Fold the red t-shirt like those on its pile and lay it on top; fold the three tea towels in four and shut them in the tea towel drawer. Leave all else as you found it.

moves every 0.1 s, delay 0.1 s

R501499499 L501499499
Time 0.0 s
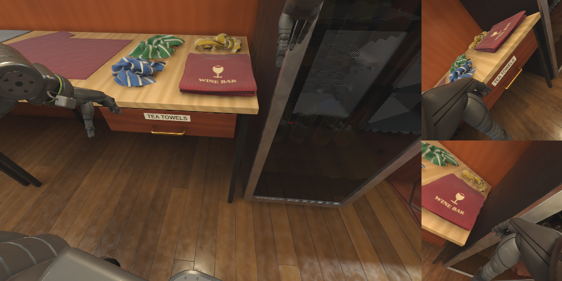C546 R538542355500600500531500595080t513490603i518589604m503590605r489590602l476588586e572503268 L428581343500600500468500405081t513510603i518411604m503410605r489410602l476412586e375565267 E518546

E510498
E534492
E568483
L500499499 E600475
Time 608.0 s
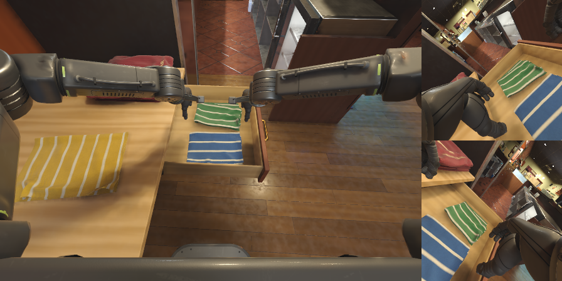C555 R529617361500600500501500600053t512506605i518572605m503572605r489573602l477575592e589542302 L477616363500600500492500400053t512493604i518428605m503427605r489428603l477425592e412547306 E500554

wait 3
L500500499
hold
hold
B500500501
B501498506
B503496515
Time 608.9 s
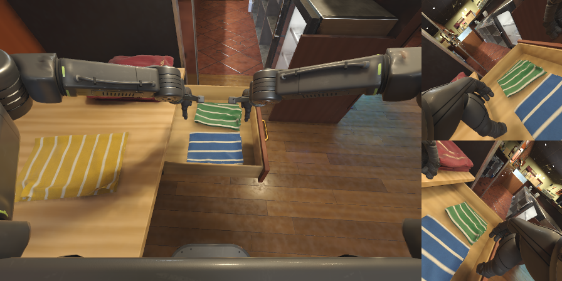C555 R529617361500600500501500600053t512506605i518572605m503572605r489573602l477575592e589542302 L477616363500600500491500400053t512493604i518428605m503427605r489428603l477425592e412547306 E500554

L500500500 B505495523
B506494530
B507492537
B509490544
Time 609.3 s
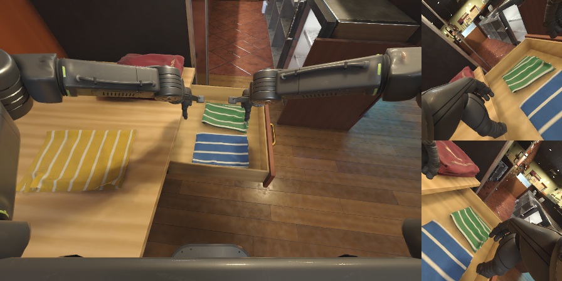C555 R529617361500600500501500600053t512506605i518572605m503572605r489573602l477575592e590542300 L477617364500600500491500400053t512493604i518428605m503427605r489428603l477425592e413547307 E500554

B510489550
B511488556
B512487562
B514486567
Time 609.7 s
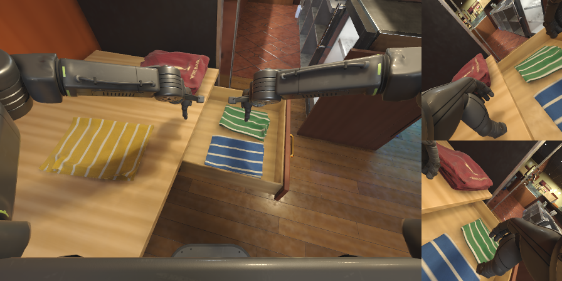C555 R529617361500600500501500600053t512506605i518572605m503572605r489573602l477575592e590542299 L477617364500600500491500400053t512493604i518428605m503427605r489428603l477425592e414547307 E500554

B515485572
B515484575
B516483578
R500499498501500500500 B517483580
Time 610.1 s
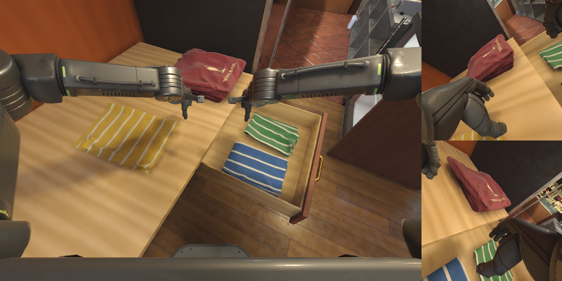C555 R529617361500600500501500600053t512506605i518572605m503572605r489573602l477575592e591542299 L477617364500600500491500400053t512493604i518428605m503427605r489428603l477425592e414547307 E500554

R500499499 B517483582
B517483583
B517482583
B517482582
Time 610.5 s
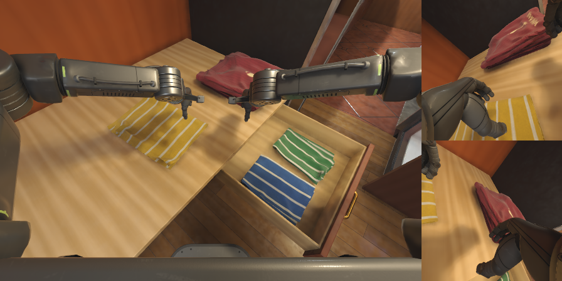C555 R529617361500600500501500600053t512506605i518572605m503572605r489573602l477575592e591542298 L477617364500600500492500400053t512493604i518428605m503427605r489428603l477425592e414547308 E500554

B516483581
B516484579
B516484577
B515484573
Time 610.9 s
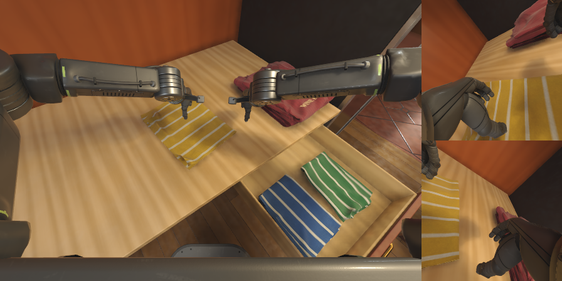C555 R529616361500600500501500600053t512506605i518572605m503572605r489573602l477575592e591542299 L477617364500600500491500400053t512493604i518428605m503427605r489428603l477425592e414547307 E500554

B514485569
B513486564
B512488559
B510489553
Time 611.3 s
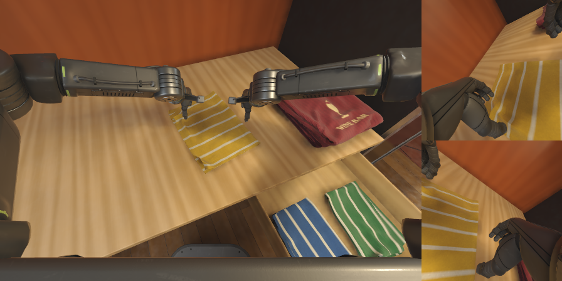C555 R529617361500600500501500600053t512506605i518572605m503572605r489573602l477575592e590542299 L477617363500600500491500400053t512493604i518428605m503427605r489428603l477425592e413547307 E500554

B509490546
B508491540
B506493533
B505494525
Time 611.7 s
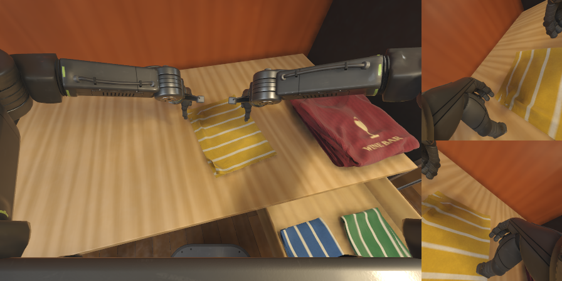C555 R529616361500600500501500600053t512506605i518572605m503572605r489573602l477575592e590542300 L477617363500600500491500400053t512493604i518428605m503427605r489428603l477425592e413547306 E500554

B504496518
B502498510
hold
hold
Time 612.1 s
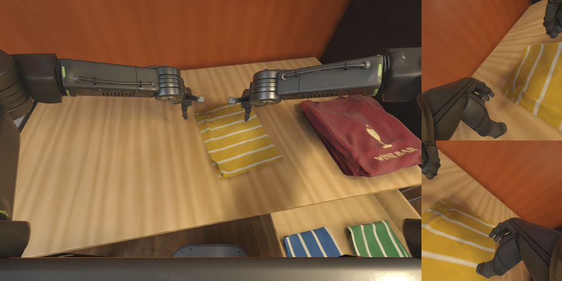C555 R529617361500600500501500600053t512506605i518572605m503572605r489573602l477575592e589542302 L477617363500600500491500400053t512493604i518428605m503427605r489428603l477425592e412547305 E500554

hold
hold
hold
R503500500500498500500 L503499497500498500500
R507500501500496500500 L506499493500495500500
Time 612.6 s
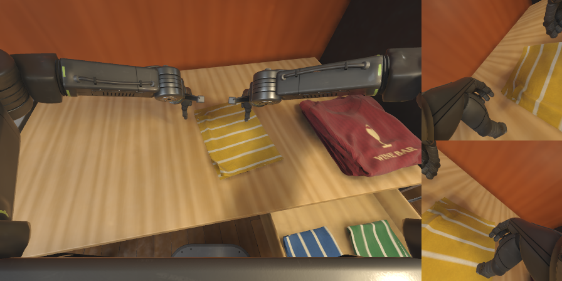C555 R529617361500600500501500600053t512506605i518572605m503572605r489573602l477575592e589542302 L477617364500600500491500400053t512493604i518428605m503427605r489428603l477425592e412547306 E500554

R513501503500493500500 L513501488500491500500
R519503505500490500500 L519503484500487500500
R523506507500487500500 L523506481500483500500
R525509507500485500500 L525508479500481500500e533499512
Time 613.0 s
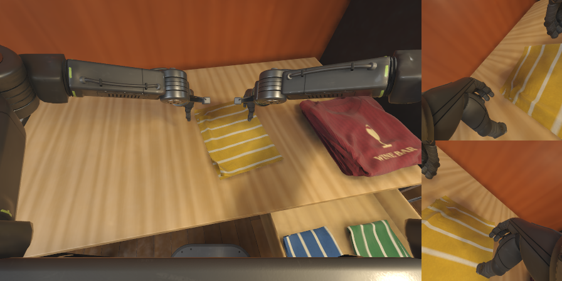C555 R532617362500600500495500600053t512506605i518572605m503572605r489573602l477575592e592542300 L481617361500600500500500400053t512493604i518427605m503427605r489428603l477425592e415548307 E500554

R525513507500484500500 L525511479501480500500e538496512
R524515507500484500500e515515491 L525514479501481500500e541493511
R522520507500487500500 L523519480500483500500e543498510
R520523506501490500500 L521522482500486500500e538504508
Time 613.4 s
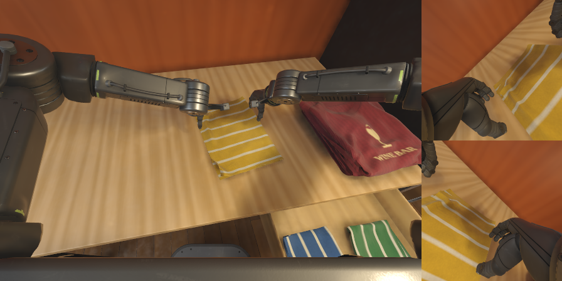C555 R540621365500600500478500598053t512506605i518572605m503572605r489573602l477575592e597545297 L489620355500600500521500402053t512493604i518427605m503427605r489428603l477425592e426547311 E500554

R516522505501494500500 L516523486500490500500e530509506
R511519503 L512521490e520512504
R506513501 L506514493
hold
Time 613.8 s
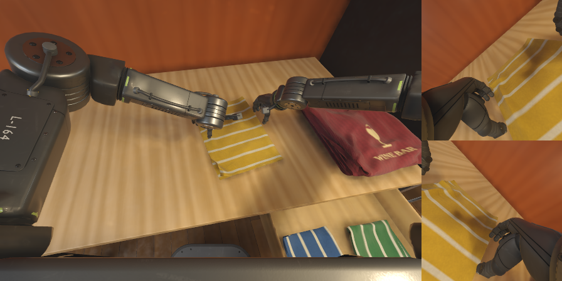C555 R545628367500600500469500595053t512506605i518572605m503572605r489573602l477575592e599550296 L494628350500600500533500406053t512493604i518427605m503427605r489428603l477425592e436549313 E500554

hold
L500501499
hold
hold
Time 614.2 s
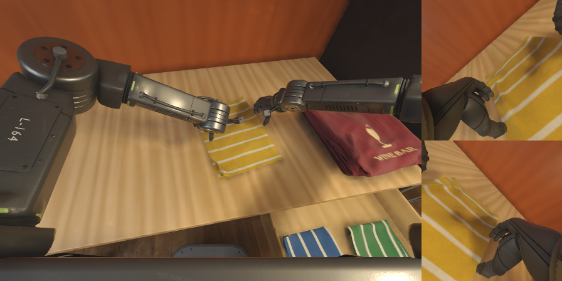C555 R546630367500600500469500595053t512506605i518572605m503572605r489573602l477575592e600551296 L495630349500600500534500406053t512493604i518427605m503427605r489428603l477425592e438550313 E500554

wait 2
R498499499 L498499499
R497499499
L498499499
hold
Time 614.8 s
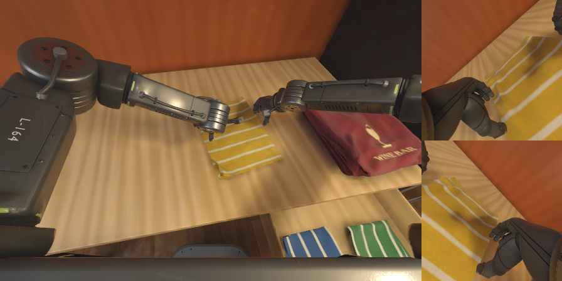C555 R546630367500600500469500595053t512506605i518572605m503572605r489573602l477575592e600551296 L495630349500600500534500406053t512493604i518427605m503427605r489428603l477425592e437550313 E500554

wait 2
R499502499 L498502498
R500505499 L496504497
R500509499499499499500 L495509495
R500512499 L495512495500499500500
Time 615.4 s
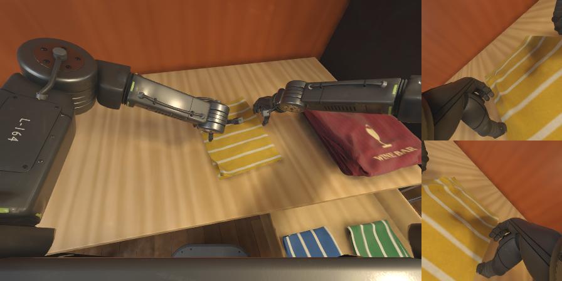C555 R546630367500600500469500595053t512506605i518572605m503572605r489573602l477575592e599551296 L495630349500600500534500406053t512493604i518427605m503427605r489428603l477425592e437550313 E500554

R499514499 L495515496
R499515499 L496516497
R499513499 L498515498
R500510499 L499512499
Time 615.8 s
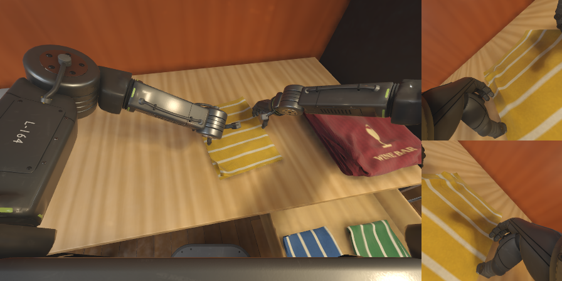C555 R546635367500600499468501595053t512506605i518572605m503572605r489573602l477575592e598553297 L493635348500600500534500406053t512493604i518427605m503427605r489428603l477425592e437553313 E500554

R500507499
hold
L499501499
hold
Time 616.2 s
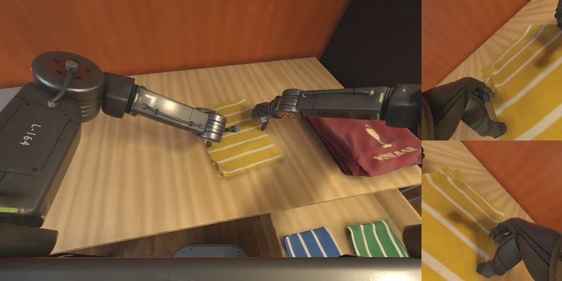C555 R546638367501600499468501595053t512506605i518572605m503572605r489573602l477575592e598555298 L493638348500600500535500406053t512493604i518427605m503427605r489428603l477425592e437555313 E500554

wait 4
R499500498 L500500499
R499501498 L500501499
L500502499
R499501499 L500502499
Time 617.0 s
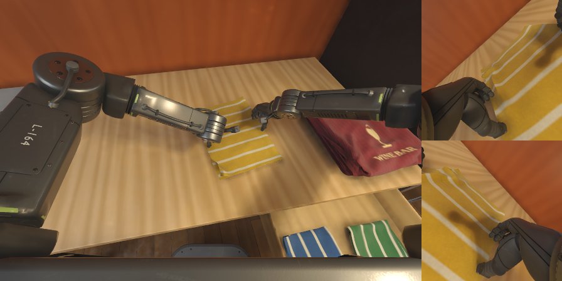C555 R546638367501600499468501595053t512506605i518572605m503572605r489573602l477575592e598556298 L493638348500600500535500406053t512493604i518427605m503427605r489428603l477425592e437556313 E500554

R499501499 L502502500
R499502499 L503503500
L504502501t501501500
R500502500 L504502501
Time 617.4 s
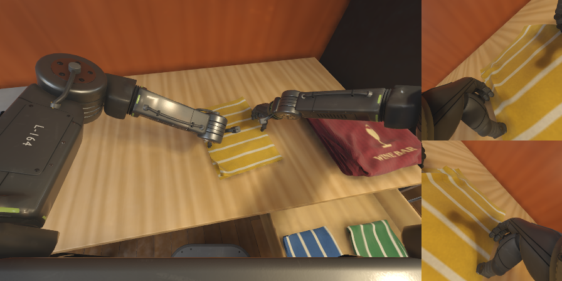C555 R546639367501600499468501595053t512506605i518572605m503572605r489573602l477575592e598556298 L494639348500600500535500406053t512493604i517427605m503427605r489428603l477425592e438556314 E500554

Ri500501500 L504502501
Lt501501501
Ri499501500
Lt502501501
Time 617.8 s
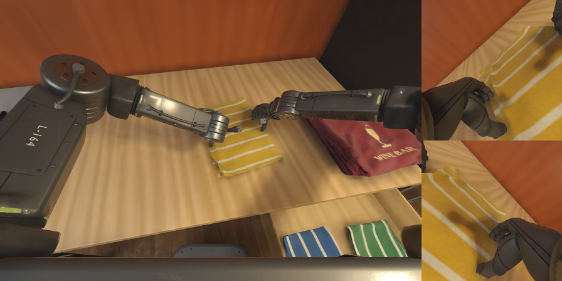C555 R546639367500600500468500595053t512506605i518572605m503572605r489573602l477575592e598556298 L495639349500600500535500406054t512494604i517427605m503427605r489428603l477425592e439557314 E500554

Li501500500
Ri500502500
Rm500501500 L500502499
Li500502500m500501500r500502500l500502500
Lt502493500i500506500m500503500r500506500l500506500
Rt501500499 Lt502485499i500509500m500505500l500506500
R500502499 Lt502481498i500511500m500505500
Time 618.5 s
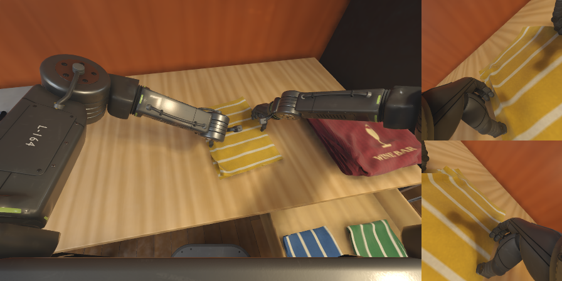C555 R546639367500600500468500595053t512506605i518572605m503573605r489573602l477575592e598556298 L495639349500600500534500406052t512493605i518429605m503428605r489430603l477428592e439557314 E500554

L500503499t501486498m500505499r500505500l500504500
Lt500493498i500507499m500507499r500508500l500508500
R500503499t500500501i500502500 Lt500499500i500506500m500506500r500509499l500509500
Lt500502501i500504500r500507499l500507500
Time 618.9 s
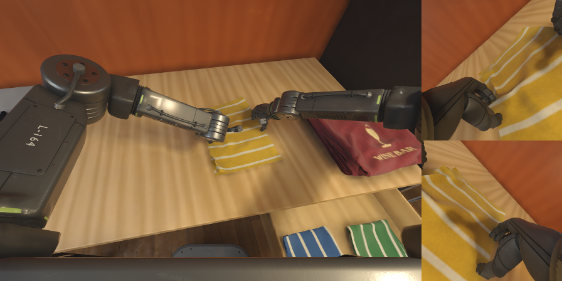C555 R546639367500600500468500595054t513506604i518572605m503573605r489573602l477575592e598557298 L496639349500600500535500406028t513477603i518438605m503435604r489437603l477435592e439557314 E500554

L499503499t500503501m500502501r500505500l500504500
Rm501501500 Li500503500m500502501r500504500l500504500
Rt500499500 Lm500502500
Lm500502500r500502500l500503500
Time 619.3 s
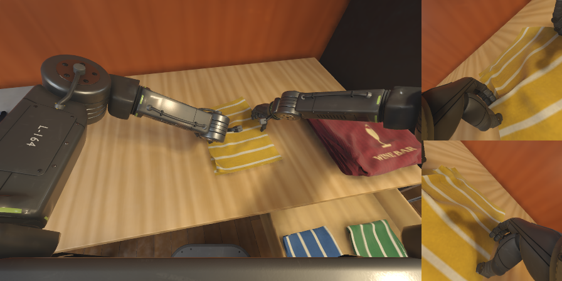C555 R546639367500600500468500595053t513507605i518573605m504573605r489573602l477575592e598557298 L495639350500600501535501406025t513478604i518441605m503440605r489445602l477444592e439557314 E500554

Rm500500501 Lr500502500
Rt499499500 Lm500501500
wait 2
R500502499t500503500i500499500m500499500r500497500l500496500 L500504498t499503501r500499500
R500502498t501521497i500489499m500494499r500495500l500494500 L500503497t499506501i500497500m500496500r500493501l500494501
R501503497t503538490i500480497m500489498r500495500 L501503495r500491500l500491500
R501503496t504544483i499474495m500485497r500494500l500495500 L501503495t500510500i500491500m500491500r500490500l500488500
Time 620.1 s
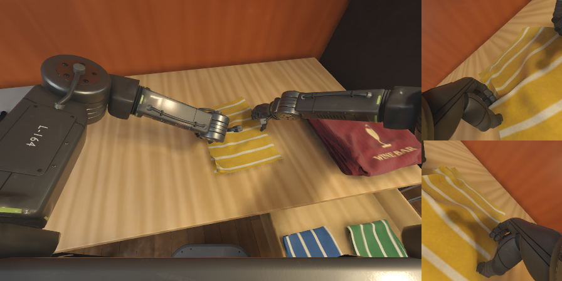C555 R546639367500600500468500595048t513511605i518571605m504571605r489570602l477571592e598557298 L495639349500600501535501406026t513479604i518441605m503441605r489446602l477444592e439557314 E500554

R501502495t504531485i499477494m500485497r500490500l500491500 L501503495t500506500i500496500m500497500l500493499
R501501495t498472507i500510502m500503502r500499500l500499500 L501503495t500507500i500496500m500498500r500495500l500496499
R501501495t497464510i501511503m500506503r500499500l499500500 L501503494t500502501i500500501m500503500r501500500l500501500
R501501495t497461508i501513503l500502500 L501503494t500496500i500502500m500501500r500504500l500503500
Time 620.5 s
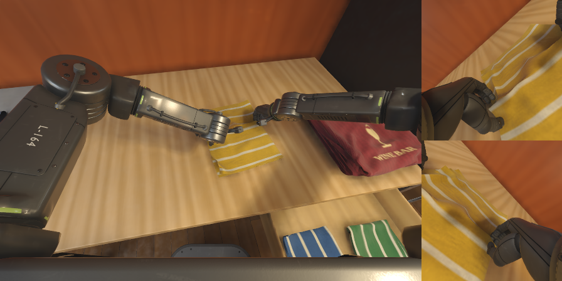C555 R546639366500600500468500595002t515541597i517554603m504557603r489562602l477563592e599557297 L496639348500600500535500406037t512485604i518436605m503435605r489436602l477434592e439557314 E500554

R501502495t499489502i501508503m500501502r500497500l500497500 L501503494t501482497i500509499m500504499r500505500l500505500
Rt500498500 L501504495t503468489i499518496m500507498r500504500
R501504495t500507500i500497500m500495500r500496500l500496500 L501503495t505460480i499524493m500512496r500503500l500504500
R501504495t501518497i500491498m500495498r500494500l500494500 L501503495t504471484i499520494m500512497r500505500l500505500
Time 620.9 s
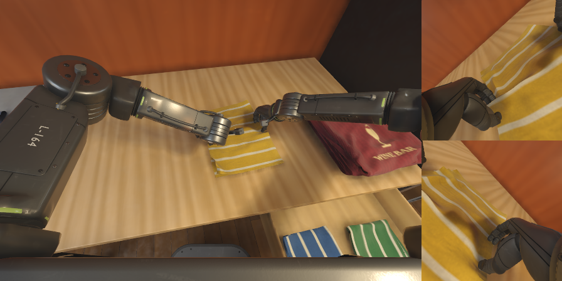C555 R547639365500600500468500595039t512512605i517563606m504564606r489561602l477563592e600557297 L496639347500600501535501406016t513469601i517442604m503439604r489440602l477438592e440557314 E500554

R501503494t503533490i500481495m500491497 L501502495t503480489i500517494m500509498r500506500l500506500
R502503494t506543479i500475491m500488496r500495500l500495500 L501503495t503483491r500505500l500505500
R501502495t505533481i499479492m500488497r500496500l500496500 L501503495t504481488i500520493m501507498r500504500l500505500
R501501495t504523486i499482492m500491497r500495500l500495500 L501503495t503483489r500504500l500504500
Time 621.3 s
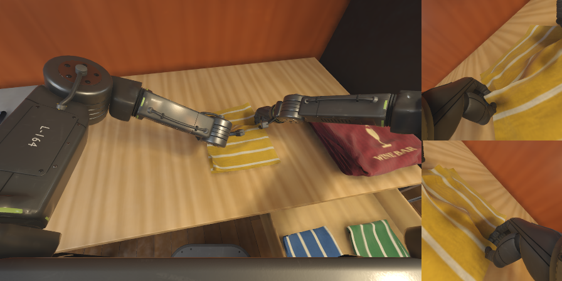C555 R547639364500600500468500595001t514538599i518550603m504554603r489555602l477557592e601557296 L497639346500600501535501406000t514457598i518445604m503449602r490446602l476444592e440557314 E500554

R501502495i499481492m500491497r500495500l500495500 L501503494t503481487i499522492m501507498
Rt505522486i501479491m500491497l500496500 L501504494t503479486i499523491r500503500l501502500
R502503496t505523485i501478491r500497500l500497500 L502504494i497524491m500507498l501502500
R502503496i503477491m501490497r500497500l500497500 L501504494t503479485r500502500l500502500
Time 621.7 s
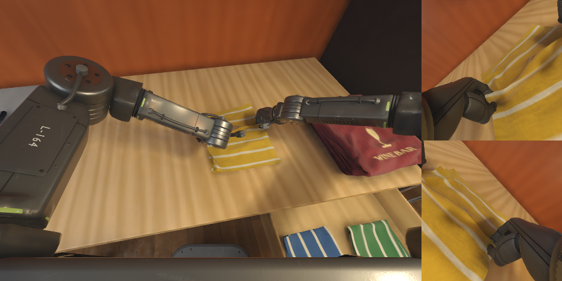C555 R547639363500600500468500595000t512541599i514552604m503551603r489550603l477551592e601557295 L497639345500600501535501406000t515456598i519446605m504453602r490450602l477448592e440557314 E500554

R502503495t505524484i501476490 L501504494t504479485i500526490m501505499r500502500l500502500
R501504494t505525483m501489496r500498500l500498500 L501504495t504478484m501505498r500502500l500502500
Rt505526482i500475489m500489495r500498500l500498500 L501504495t504477484i498526489r500502500l500502500
R501503496m500489495r500498500l500498500 Li499527489r500502500l500502500
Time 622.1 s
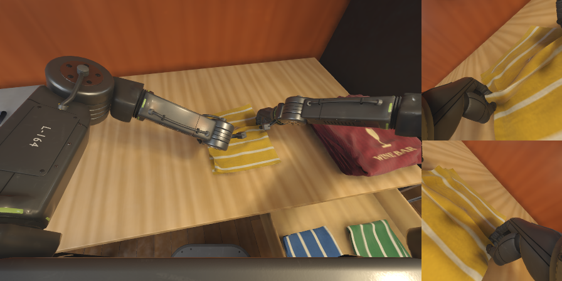C555 R548639362500600500468500595000t514540600i518551605m504550604r489547603l477548592e602557295 L498639344500600501534501406000t514456598i518445605m504455602r490452602l477451592e441558314 E500554

Rt504527482m500488495r500498500l500498500 L499503497m500505498
Ri499474488l500498500
R500504498t505528481r500498500 Lt504477483i499528488
Rt505528480i499473487m501488494l500498500 Lr500501500l500501500
L499504498
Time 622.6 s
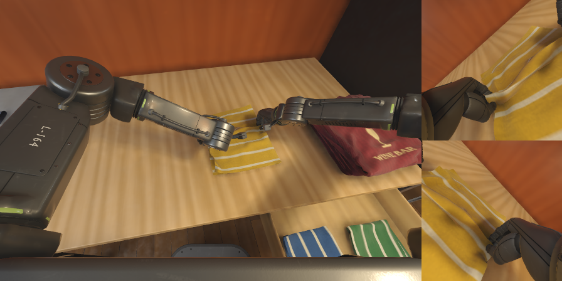C555 R548639361500600500468500595000t514540600i517551606m502549605r489544603l477545592e603557294 L498639343500600501534501406000t514455599i518445606m503457601r490454602l477453592e441557314 E500554

Rt505529480
hold
Rr500499500
Rt505529479
Ri499472486
hold
R500503498 L499503498
R500501498 L499501498e503496501
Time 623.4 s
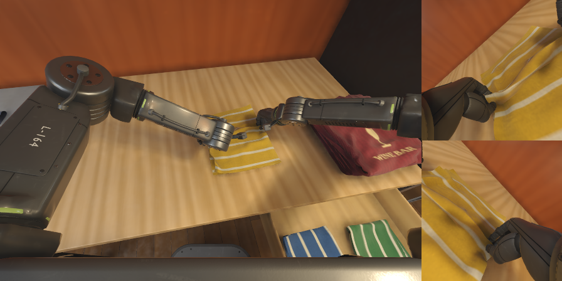C555 R548639361500600500468500595000t514540601i517551606m501548605r489542603l477544592e603557294 L498639343500600501534501406000t514455598i517445606m503457601r490455602l477454592e441558314 E500554

R500498498 L499498498e504492500
R500493499l500499500 L499493498e504486500
R500487499 L500488499499500500500t505476483i499529488e504485500
R499482499m503489495 L499483499m501503499e500484499
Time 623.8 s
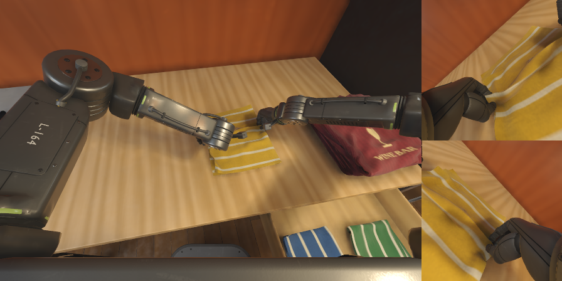C555 R548638360500600499468501595000t514540601i518551606m501547604r489542603l477544592e603556293 L498637342500600500534500406000t514455599i517445606m503458601r490455602l477454592e441555314 E500554

R499480498 L499481499t505476482i499529487m500503499r500501500l500501500e500483499
R499480498 L499480499t504475481i498530486m500504499e501484499
R499480499m501488494 L499480500r500502500l500502500e503482499
R499482499 L499482499499500501500e503481498
